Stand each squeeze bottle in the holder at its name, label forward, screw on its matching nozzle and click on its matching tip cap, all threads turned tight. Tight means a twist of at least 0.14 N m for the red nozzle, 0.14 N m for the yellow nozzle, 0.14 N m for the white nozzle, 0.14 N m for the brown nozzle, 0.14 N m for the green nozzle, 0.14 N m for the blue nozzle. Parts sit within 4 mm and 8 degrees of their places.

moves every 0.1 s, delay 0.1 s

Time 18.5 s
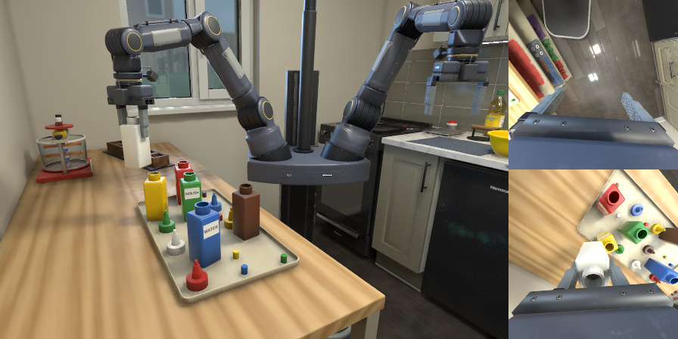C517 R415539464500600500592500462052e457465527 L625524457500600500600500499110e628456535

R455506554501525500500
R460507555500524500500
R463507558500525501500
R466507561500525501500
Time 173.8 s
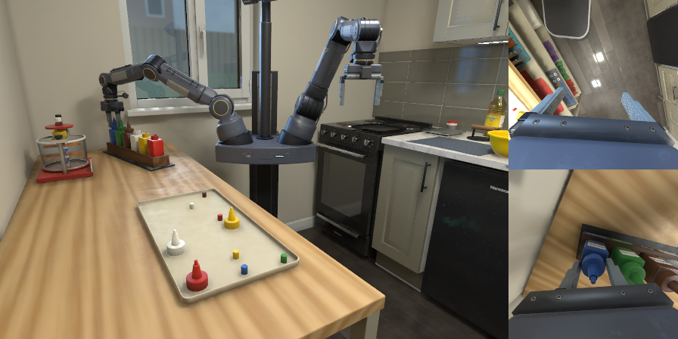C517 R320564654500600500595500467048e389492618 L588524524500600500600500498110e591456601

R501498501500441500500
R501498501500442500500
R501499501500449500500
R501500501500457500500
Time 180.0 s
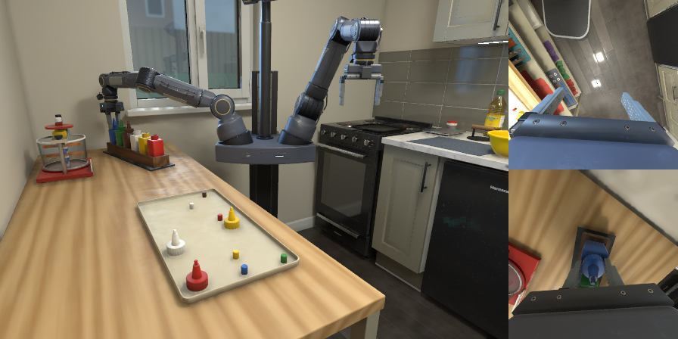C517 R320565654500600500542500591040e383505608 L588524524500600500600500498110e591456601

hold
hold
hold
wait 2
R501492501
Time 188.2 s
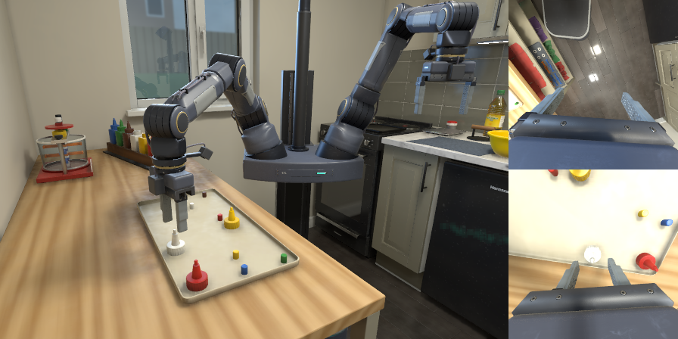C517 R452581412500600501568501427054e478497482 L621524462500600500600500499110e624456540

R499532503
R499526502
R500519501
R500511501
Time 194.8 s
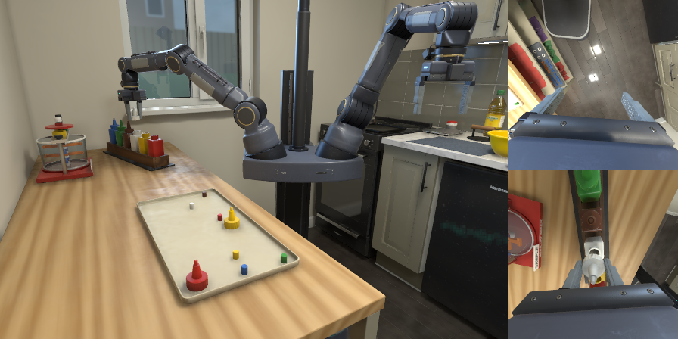C517 R362548613500600500569500572040e428485571 L621524462500600500600500499110e624456540

R502506500505500505500
R504514500509499510500
R505522499512498513500
R505526500511498513500
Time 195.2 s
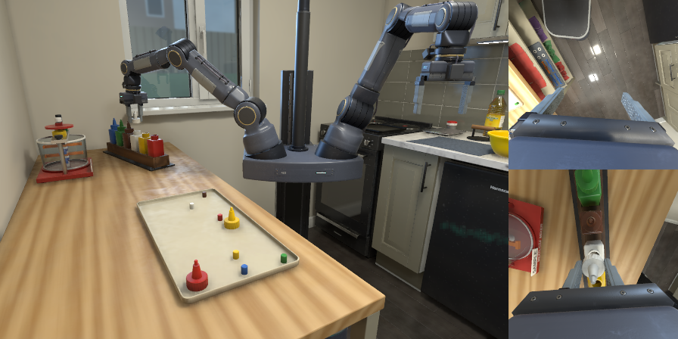C517 R362551613494600506569500573040e431480567 L621524462500600500600500499110e624456540

R503522500507499508500
R501515501
R498507503
R497503504499500499500
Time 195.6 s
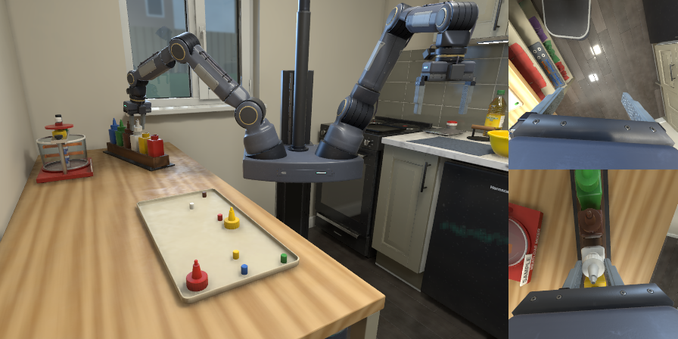C517 R363560613482597516567500574040e435475562 L621524462500600500600500499110e624456540

R497500503496500496500
R499501502492500491500
R500503501489500488500
R501504501489500487500
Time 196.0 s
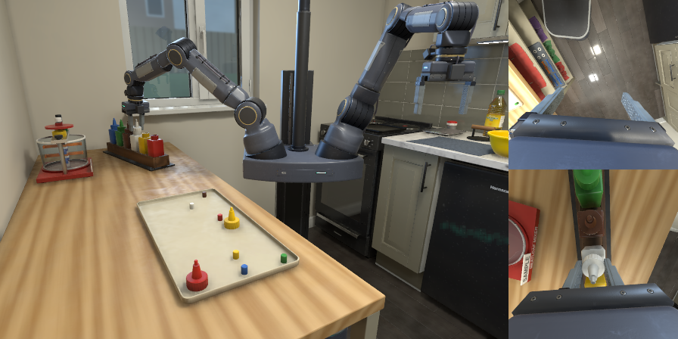C517 R362561614488599511567500574040e431480565 L621524462500600500600500499110e624456540

R501502501492500492500
hold
hold
hold
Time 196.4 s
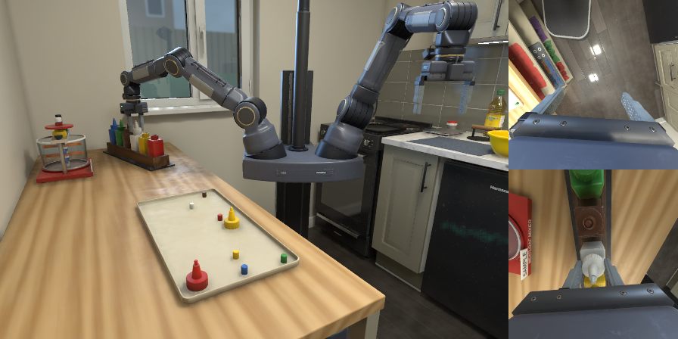C517 R362562614500600500567500574040e426487572 L621524462500600500600500499110e624456540

R501502499
R502504498500504500500
R502503499500522500500
R502502500500542500500
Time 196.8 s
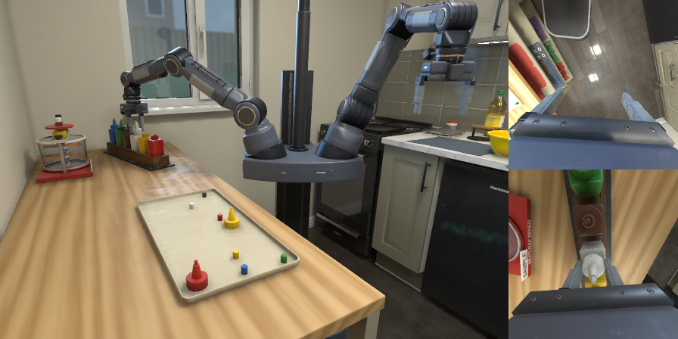C517 R362563613500600500571500571040e426487571 L621524462500600500600500499110e624456540

R501502500500553500500
R501502500500556499500
R501502500500556499500
R502502500500555500500e495505492
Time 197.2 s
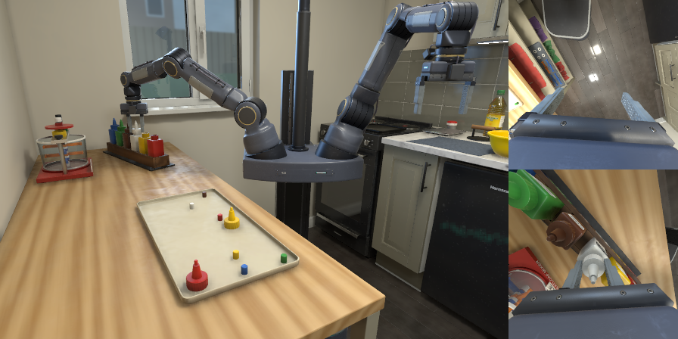C517 R362563613500600500600500506040e425488569 L621524462500600500600500499110e624456540

R502502500500556500500
R501502500500557500500
R501502500500555500500
R501502500499555500500
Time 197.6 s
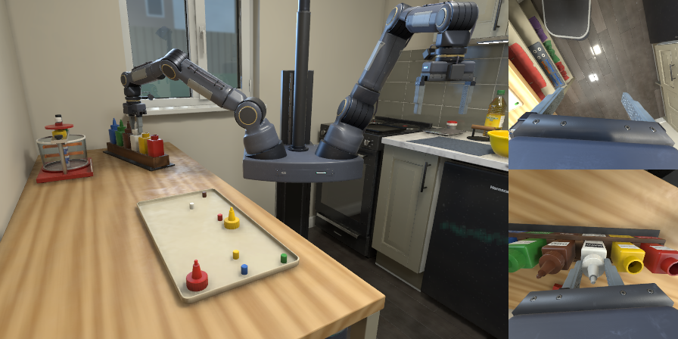C517 R363563613500600500581500441040e424490566 L621524462500600500600500499110e624456540

R501502500499555500500
R501502500500556500500
R501502500500557500500
R501502500499556500500e495508493
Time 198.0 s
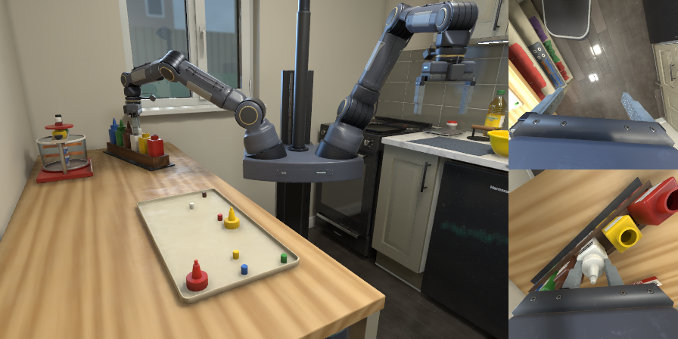C517 R363563613500600500507500400040e422491564 L621524462500600500600500499110e624456540

R501502500499555500500
R500502500500555500500
R500502500500555500500
R500502500500557500500
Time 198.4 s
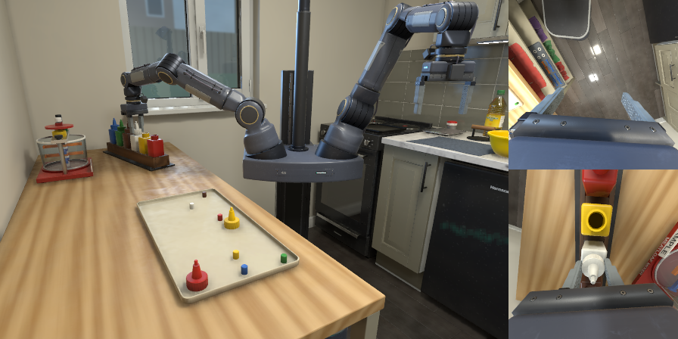C517 R363563613500600500435500424040e421494562 L621524462500600500600500499110e624456540

R501502500500556500500
R501502500500555501500
R500502500500555501500
R500502500500556500500e496509495
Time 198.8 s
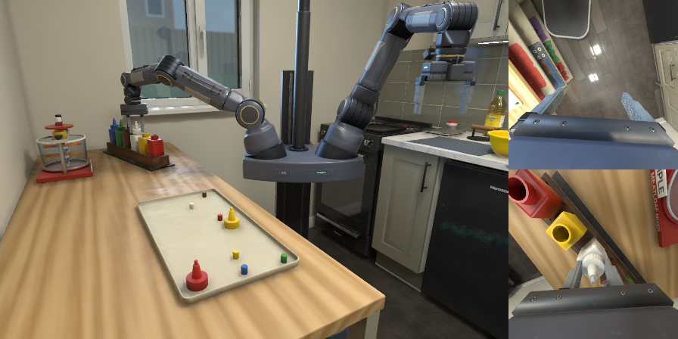C517 R363563613500600500402500482040e420496560 L621524462500600500600500499110e624456540

R500502501500556500500
R500502501500557500500
R501502501500556500500
R501502500500556501500
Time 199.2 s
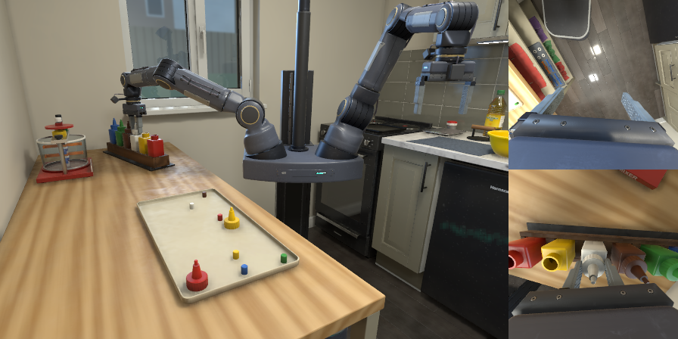C517 R362564613500600500424500565040e418499559 L621524462500600500600500499110e624456540

R501502500500555500500e496508494
R501502501500556500500
R501502501500556500500
R501502501500554500500
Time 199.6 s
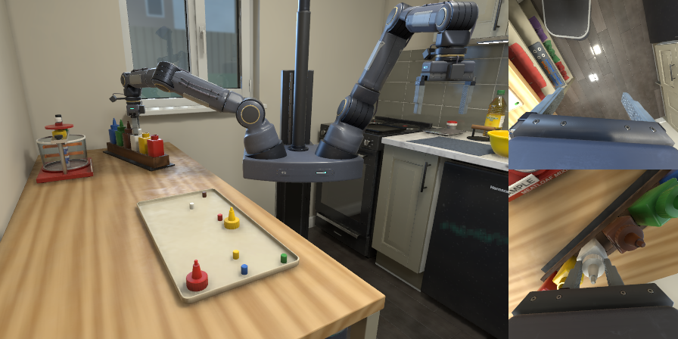C517 R362564613500600500491500600040e417501558 L621524462500600500600500499110e624456540

R501502500500548500500
R501502500500540500500
R501502500500536500500e495514495
R501502500500524500500e494517494
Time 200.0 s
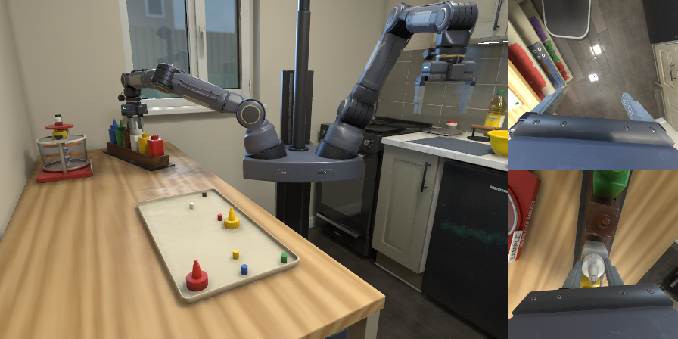C517 R362564613500600500552500585040e417502557 L621524462500600500600500499110e624456540

hold
hold
R501501500500501500500
hold
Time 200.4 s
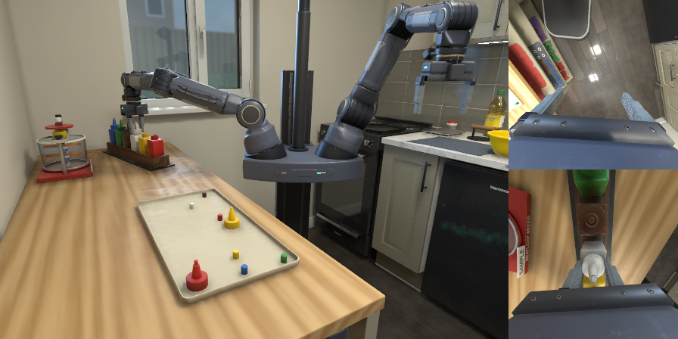C517 R362564613500600500564500577040e415506555 L621524462500600500600500499110e624456540

hold
R501499500
hold
hold
hold
R501499501500500500510
R501499501500500500508
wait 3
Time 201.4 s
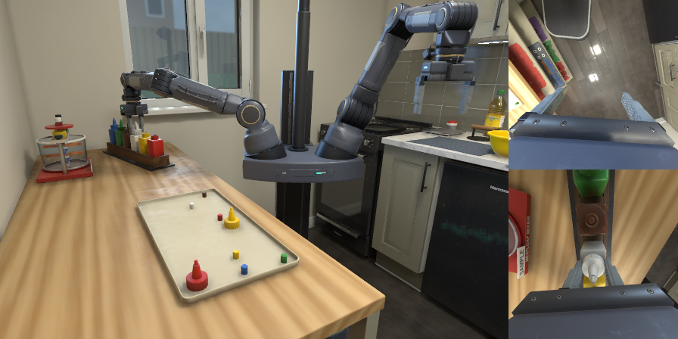C517 R362564613500600500565500576040e415506555 L621524462500600500600500499110e624456540

hold
hold
R501500500500486500500
R501501500500463500500
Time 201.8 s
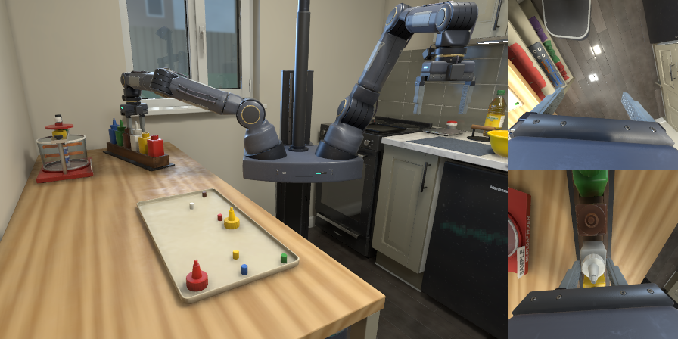C517 R362564613500600500564500577048e415506555 L621524462500600500600500499110e624456540

R501501500500447500500
R501500501500441500500e501496502
R501500501500442500500
R501500501500441500500
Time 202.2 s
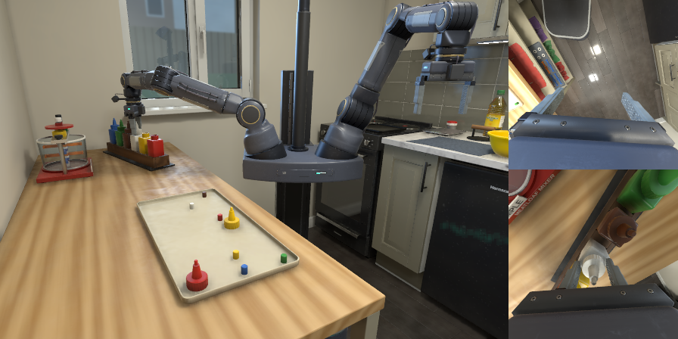C517 R362564613500600500507500600048e416504556 L621524462500600500600500499110e624456540

R501499500499441500500
R502498500499441500500e502495503
R501498501500440500500
R501499500500440500500
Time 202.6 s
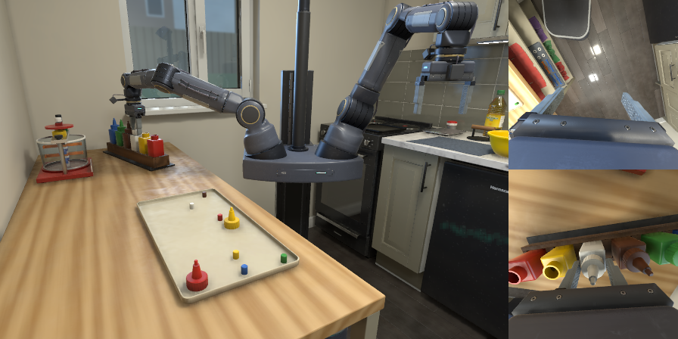C517 R363564613500600500424500565048e417502557 L621524462500600500600500499110e624456540

R501499500500441500500
R501499501500442500500e503495502
R501499501500441500500
R501500501500441500500
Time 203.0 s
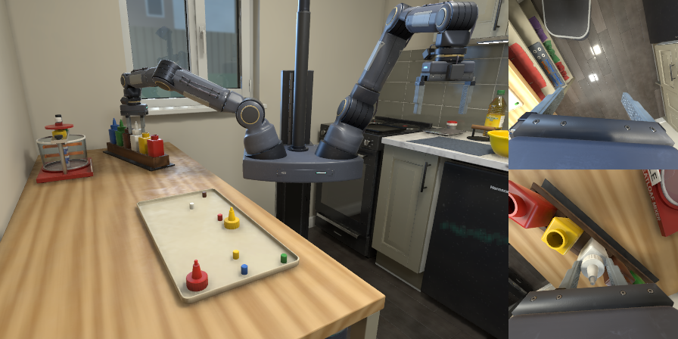C517 R362564613500600500401500488048e418500558 L621524462500600500600500499110e624456540

R501499500500440500500
R501499500500441500500e502495503
R501499500500440500500
R502499501500442500500
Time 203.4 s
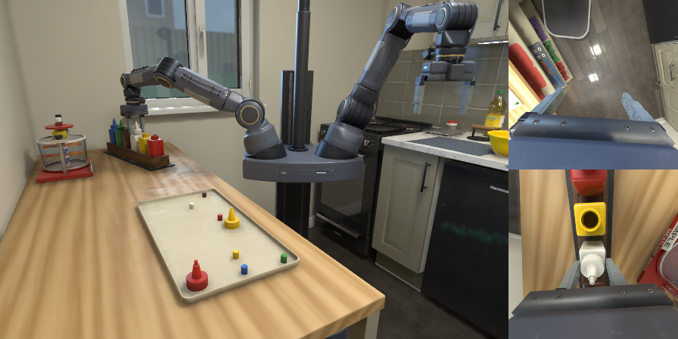C517 R362564613500600500443500418048e419497560 L621524462500600500600500499110e624456540

R501499501499441500500
R501499501500441500500e502496504
R501499500500441500500
R501499499500442500500
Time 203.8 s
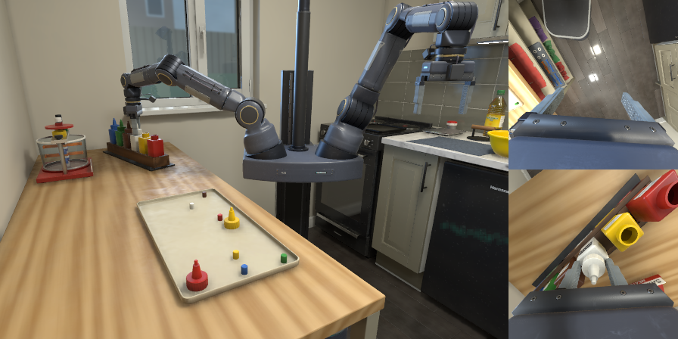C517 R362565613500600500522500403048e420495562 L621524462500600500600500499110e624456540

R501499501500442500500
R501499501500441500500
R501499501500442500500
R501499500500441500500e503496503
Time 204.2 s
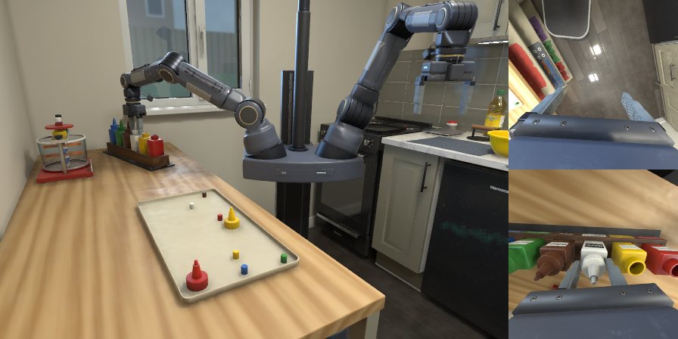C517 R362564613501600500587500451048e422493564 L621524462500600500600500499110e624456540

R501499500500442500500
R501499500500441500500
R501499501500443501500
R501499501499449500500
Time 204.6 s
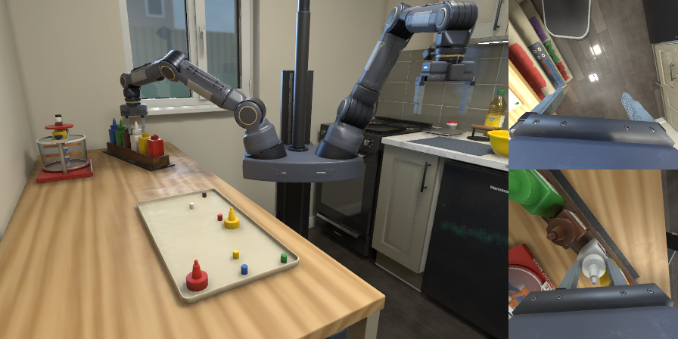C517 R362564613500600501595499530048e423491566 L621524462500600500600500499110e624456540

R502499501500456500500
R501499500500473500500
R501499500
hold
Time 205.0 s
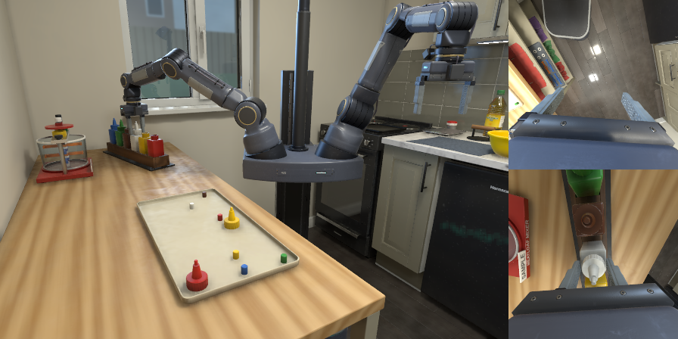C517 R362564613500600500569500572048e424489568 L621524462500600500600500499110e624456540

R501500501500500500500
hold
R501499500
R501499500500500500483
hold
R501499500500505501500
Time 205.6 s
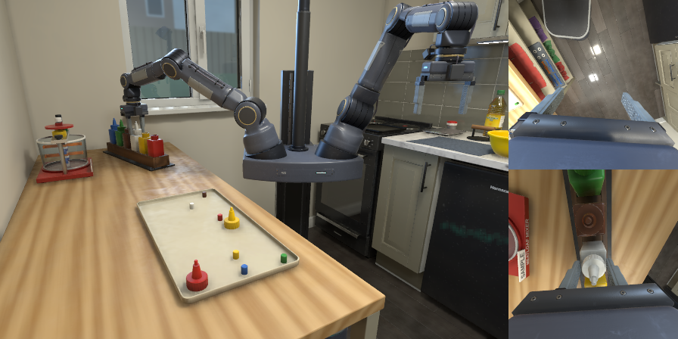C517 R362565613500600500568499573048e424489568 L621524462500600500600500499110e624456540

R501499500500525501500
R501499500500545500500
R501499500500555500500
R501499500500556500500
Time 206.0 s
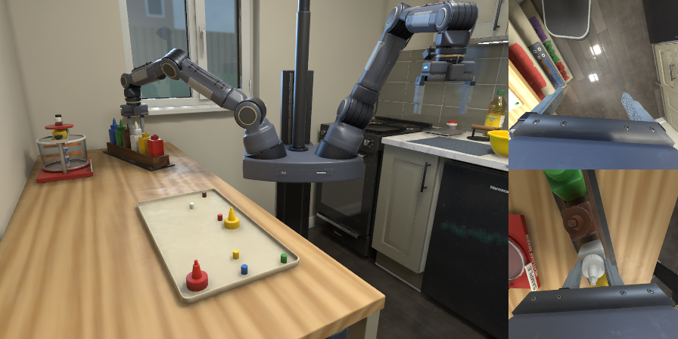C517 R363565613500600500588500548040e424490567 L621524462500600500600500499110e624456540

R501499500500557500500
R501500501500557500500
R501500500500556500500
R501499500500557500500
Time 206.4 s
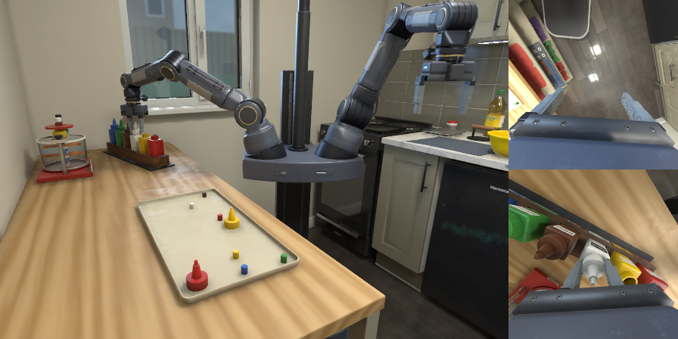C517 R362565613500600500598500480040e423491566 L621524462500600500600500499110e624456540

R501499500500557500500
R501499501500556501500
R501500500500557501500
R501500500500558500500e496508494
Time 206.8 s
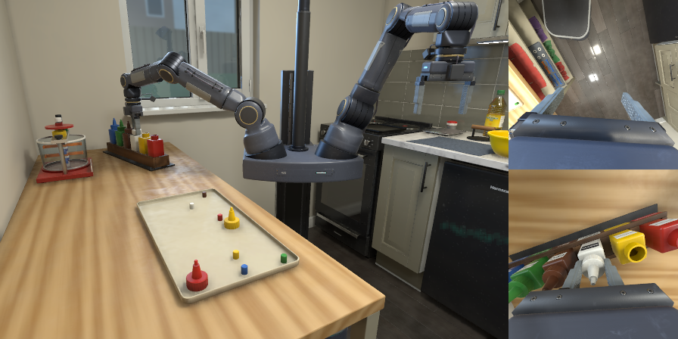C517 R363565613500600500546500411040e421493564 L621524462500600500600500499110e624456540

R500499500500557500500
R500499500500556500500
R501499501500556501500
R501500501499554501500
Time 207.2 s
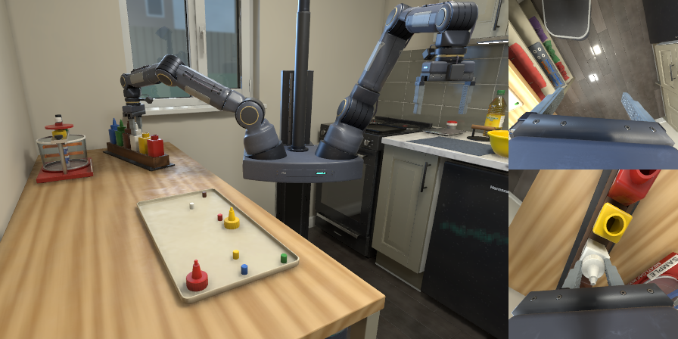C517 R362565613500600501477501403040e420496562 L621524462500600500600500499110e624456540

R501499501500540500500
R501499500500527500500
R501499500500520500500
R501499500500519501500e497504496
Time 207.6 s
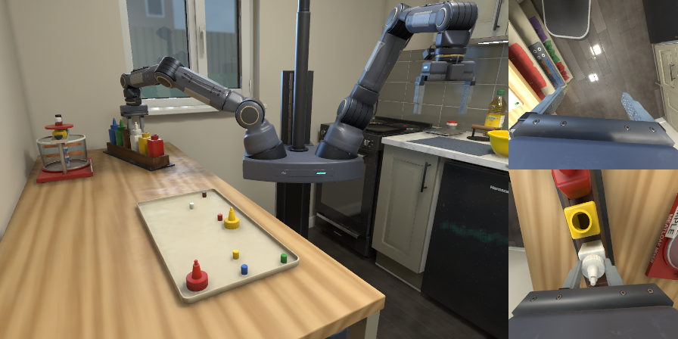C517 R362565613501600500420501440040e419497561 L621524462500600500600500499110e624456540

R501499501500519501500
R501499501500522500500
R501499500500535500500
R501500500500548500500
